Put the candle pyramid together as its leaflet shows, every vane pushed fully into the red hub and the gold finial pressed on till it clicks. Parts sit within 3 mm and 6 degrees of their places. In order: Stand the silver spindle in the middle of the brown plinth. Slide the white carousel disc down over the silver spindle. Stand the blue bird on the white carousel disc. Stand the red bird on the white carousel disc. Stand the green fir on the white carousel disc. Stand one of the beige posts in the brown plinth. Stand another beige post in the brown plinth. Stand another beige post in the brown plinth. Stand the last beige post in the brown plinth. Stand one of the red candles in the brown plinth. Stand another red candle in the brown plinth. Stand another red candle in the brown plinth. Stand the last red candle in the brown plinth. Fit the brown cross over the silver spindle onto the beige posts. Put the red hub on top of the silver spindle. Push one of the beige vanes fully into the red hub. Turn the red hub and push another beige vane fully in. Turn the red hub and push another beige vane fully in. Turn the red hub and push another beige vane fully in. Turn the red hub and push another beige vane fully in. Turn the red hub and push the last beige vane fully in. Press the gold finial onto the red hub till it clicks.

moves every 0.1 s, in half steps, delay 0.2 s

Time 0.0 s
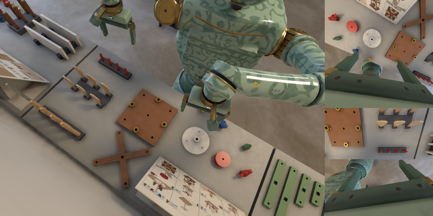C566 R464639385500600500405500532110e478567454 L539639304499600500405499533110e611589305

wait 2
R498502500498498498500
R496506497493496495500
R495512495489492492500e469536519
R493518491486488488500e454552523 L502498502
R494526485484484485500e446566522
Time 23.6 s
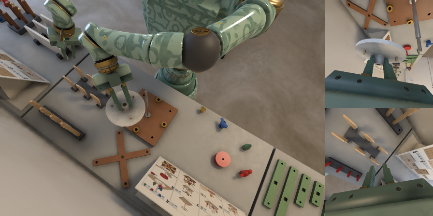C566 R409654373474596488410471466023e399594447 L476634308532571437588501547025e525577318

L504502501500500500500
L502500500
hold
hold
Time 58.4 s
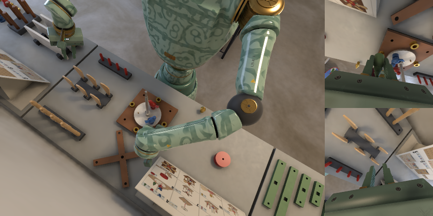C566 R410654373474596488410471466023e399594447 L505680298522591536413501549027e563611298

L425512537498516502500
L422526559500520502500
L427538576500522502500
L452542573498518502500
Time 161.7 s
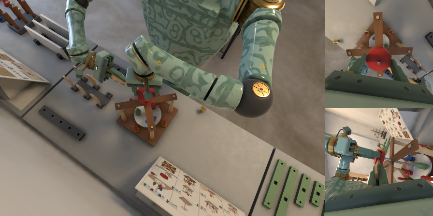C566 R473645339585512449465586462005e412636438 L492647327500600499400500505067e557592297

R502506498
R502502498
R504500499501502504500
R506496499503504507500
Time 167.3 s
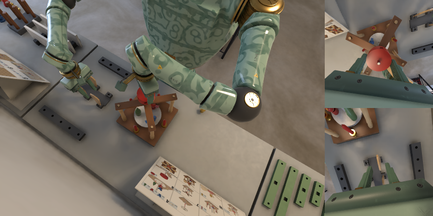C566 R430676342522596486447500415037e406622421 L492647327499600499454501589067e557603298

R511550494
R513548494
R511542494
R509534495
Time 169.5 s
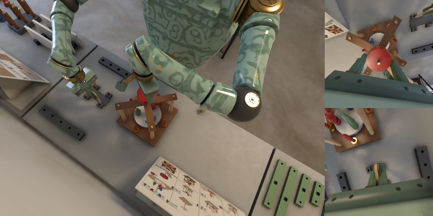C566 R436679339534592482440506420005e408626421 L492647327499600499454501589067e557603298

R555454509497534441500
R557460509497534441500
R557464511497534441500
R557464513495534441500
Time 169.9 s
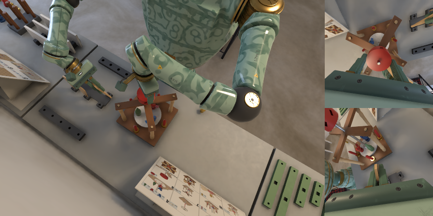C566 R446668341562572469430533436005e407627431 L492647327499600499454501589067e557603298

R553458512495534441500
R547454511497534441500
R540448506497534441500
R532446501497534443500
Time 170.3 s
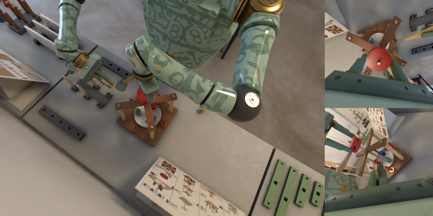C566 R458660344577540450437561452005e410632443 L492647327499600499454501589067e557603298

R536456489497528453500
R540472480497520467500
R529486482499510484500
R513496492
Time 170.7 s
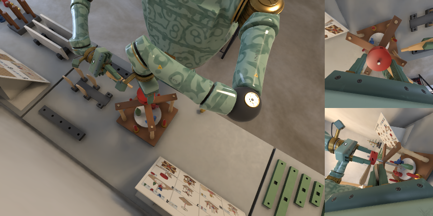C566 R466649344573509432456582464005e415638452 L492647327499600499454501589067e557603298

R506500499
hold
hold
hold
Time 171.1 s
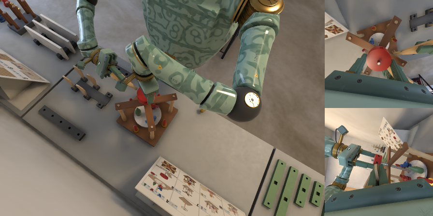C566 R470647341570503429460585465005e418642451 L492647327499600499454501589067e557603298

hold
R501490496499500496500
R502480490497498491500
R506482489
R508488489499498496500
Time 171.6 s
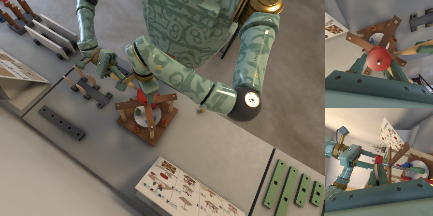C566 R470646341571502429462585464005e418642451 L492647327499600499454501589067e557603298

R509494491
R509500493
R507500497
R504500499
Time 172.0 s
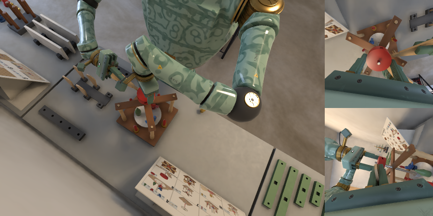C566 R471644338572499430465586463005e418643448 L492647327499600499454501589067e557603298

R504502499
R504506499
R502508500
R502506500
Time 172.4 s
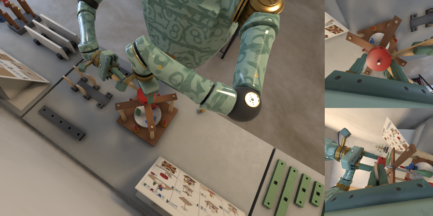C566 R472644338572499430465586463005e419644448 L492647326500600499454501589067e557603298

R502502500502502502500
R504500499503502505500
R506498499505504507500
R509496497505504507500
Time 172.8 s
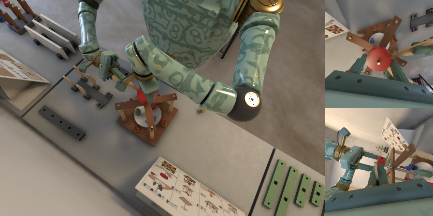C566 R472645338571499430465586463005e419645448 L492647326500600499454501589067e557603298

R504496499
hold
R500498502
hold
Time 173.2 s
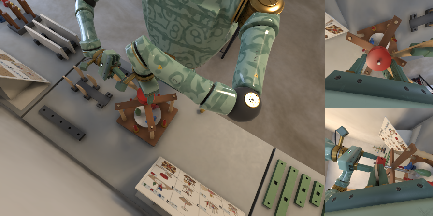C566 R473644337570503428461586466005e417641447 L492647327499600499454501589067e557603298

R502498500
R507500497
R513500494e498498490
R515502492
R513500492
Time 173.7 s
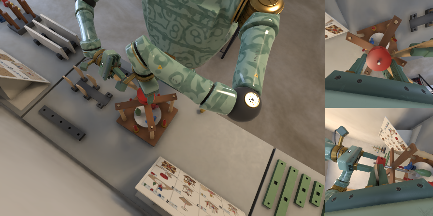C566 R474644337570503428461586466005e417641447 L492647327499600499454501589067e557603298

R509500495
hold
hold
R502498500500500500520
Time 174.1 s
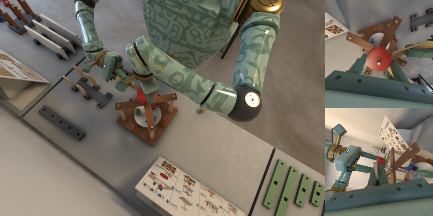C566 R476645336570503428461586466005e416641445 L492647326500600499454501589067e557603298

hold
hold
hold
R495500507
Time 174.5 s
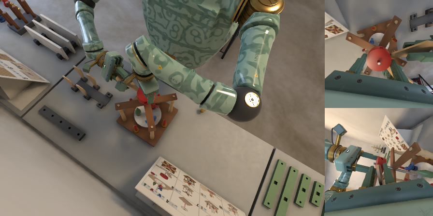C566 R476645336570503428461586466025e416641444 L492647327499600499454501589067e557603298

R481500519
R464498537
R451496555
R444500562499496506500 L500500502500510500500e500512502
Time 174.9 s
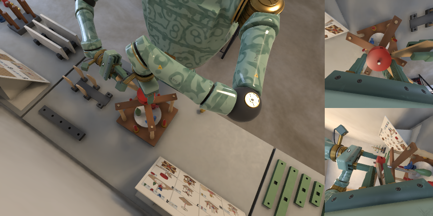C566 R474645337570503428461586466025e416641447 L492647327499600499454501589067e557603298

R442504560501490516500 L500500500500524500500e499518504
R450512549503480531500e478452525 L500500500500542500500
R460522536507472544500e472456498 L500500500500558500500
R463528527510468552512 L500500500500566500500
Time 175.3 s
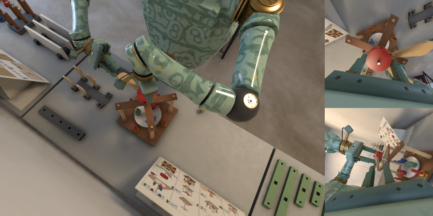C566 R463645350571508430457584466025e414634460 L492647327499600499462501592067e557605299

R460532522510466554500 L500500500500568500500
R458536520510466554500 L500500502500568500500
R459538518510466554500 L500500502500566500500e494528509
R457536516510466554500 L502500500500558500500
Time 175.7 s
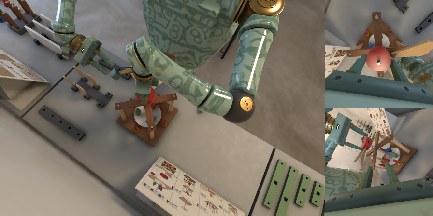C566 R454651356577538448439567458037e409625457 L491647326499600500508501600067e556609300

R453534515510466554500 L502500500500546502500
R453530515509466556500 L500500500500528500500
R453526517509466556500 L500500500500512500500
R453524519510466554500
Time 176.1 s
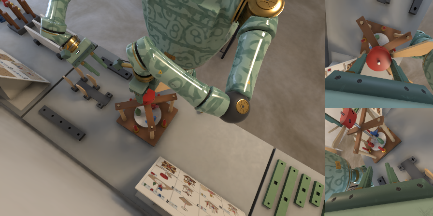C566 R443660360562573473428540443037e405622449 L492647327499600500551501586067e556614301

R453524517510466554500
R451528517509468556500
R449532516509468556500
R457540514509470548500
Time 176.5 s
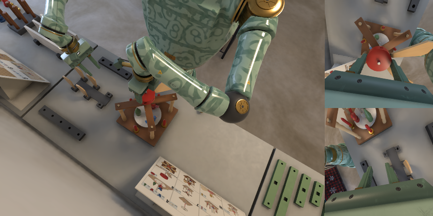C566 R433665364532594490433515427037e403619441 L491647327499600500554501584067e556614301

R470550509507478535500
R483544507505486521500
R493526505
R500510502
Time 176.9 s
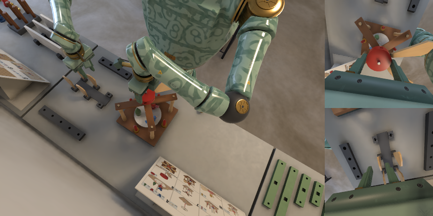C566 R425673366504600498444501417037e404620437 L491647327499600500554501584067e556614301

hold
hold
R502500500
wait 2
R500516500500500502500
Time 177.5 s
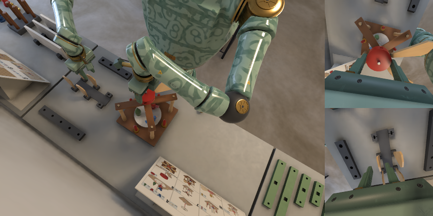C566 R424677366501600499447500415037e404622437 L491647327499600500554501584067e556614301

R500534502
R500546502
R498550502
R498548502
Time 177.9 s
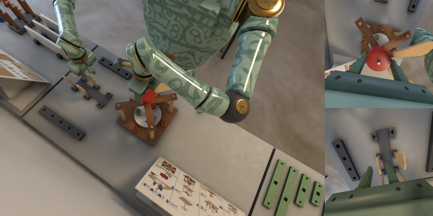C566 R424681366500600499447499415037e405624437 L491647327499600500554501584067e556614301

R500542500
R502532500
R502522502
R500510500
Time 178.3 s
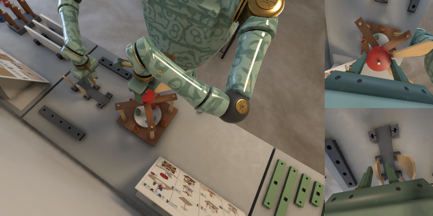C566 R423691366500600499447499415037e407628437 L491647327499600500554501584067e556614301

hold
R500500500
R500500502500500500464
hold
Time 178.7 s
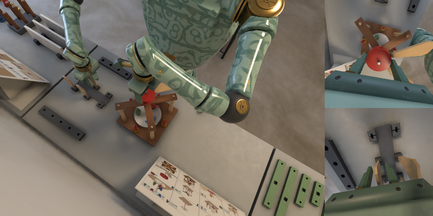C566 R423694366500600499447499415037e408630437 L491647327499600500554501584067e556614301

hold
hold
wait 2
R500478500
R502456498
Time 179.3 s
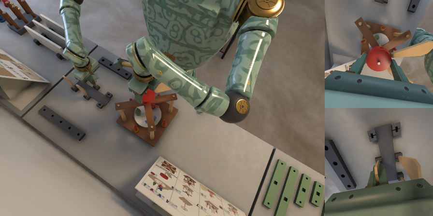C566 R423694366500600499447499415005e408630437 L491647327499600500554501584067e556614301

R506440489500506490500
R512436476499512478500
R523440455498522461500
R536446439498530447500
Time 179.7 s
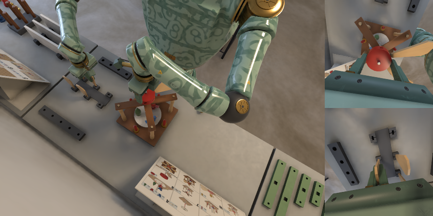C566 R424684365505600498444501417005e406626437 L491647327499600500554501584067e556614301

R545450434497534441500
R553454435495536439500
R560456443495538439500
R565456449497536439500
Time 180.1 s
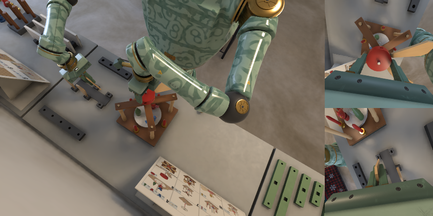C566 R432673352541591492432525431005e406624430 L491647327499600500554501584067e556614301

R571452461497536441500
R571448471497536441500
R563448486496532447500
R552450502498528451500
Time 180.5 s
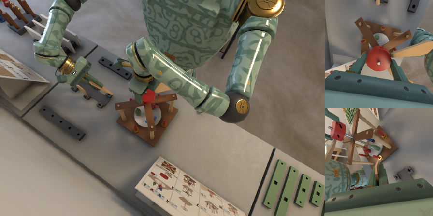C566 R446663342572565476434554448005e408629428 L491647327499600500554500584067e556614301

R552450518498530451500e516532565
R555450525496530449500e523534574
R558462517497526455500
R558478503499518467500
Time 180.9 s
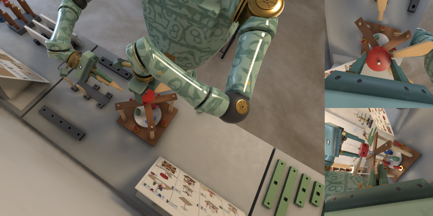C566 R458652343583535457448576461005e411634437 L491647327499600500554500584067e556614301

R541492498499510482500
R519498497
L500500502
hold
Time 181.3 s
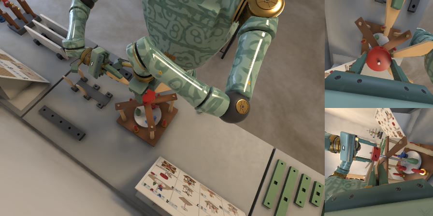C566 R467648344583517447461585465005e416640445 L492647327499600500554501584067e556614301

R502500502
hold
R502500500
hold
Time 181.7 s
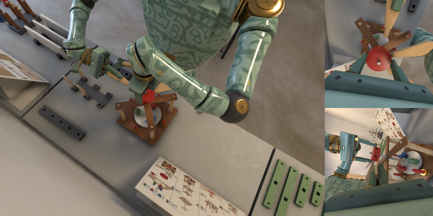C566 R468648344583517447461585465005e416641445 L491647327499600500554501584067e556614301

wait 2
R509492491498498498500
R519484483497496495500
R521486481499496496500
R519492485499498496500
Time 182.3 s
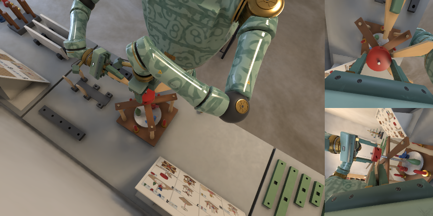C566 R469647343584515448462585464005e416641444 L491647327499600500554501584067e556614301

R514496490
R509500493
R507502495
R507502497
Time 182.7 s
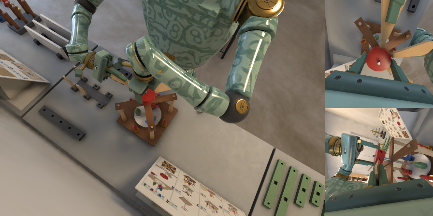C566 R472645340585513449465586462005e418643440 L491647327499600500554501584067e556614301

R504502501
R502504500 L500500502500500500500
R502506500
R504508499
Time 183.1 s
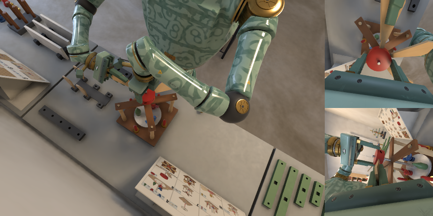C566 R473646339585512449465586462005e418644439 L492647327499600500554501584067e556614301

R504504499502500502500
R504500499503502505500
R506496499505504507500
R508494499503504507500
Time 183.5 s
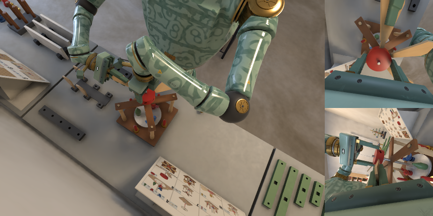C566 R473646339585512449465586462005e418644439 L492647327499600500554501584067e556614301

R504496501501502504500
R502496500
hold
hold
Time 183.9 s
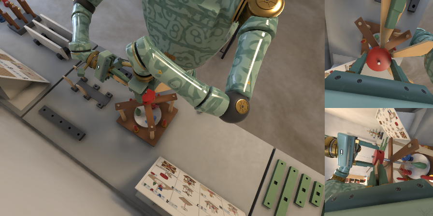C566 R474645339583517447461585465005e417642439 L491647327499600500554501584067e556614301

R507500497
R513502494
R515502492500500500500
R513502492
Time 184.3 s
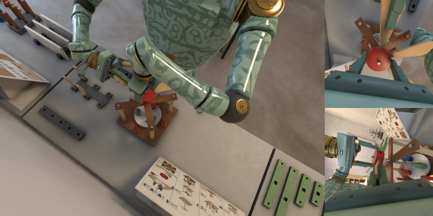C566 R475646338583517447460585465005e417642439 L491647327499600500554501584067e556614301

hold
hold
hold
R504500499500500500520
hold
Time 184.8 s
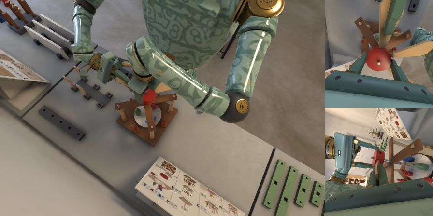C566 R477646337583517447460585465005e418643437 L492647327499600500554501584067e556614301

R502500500
hold
R491496507
R477494515
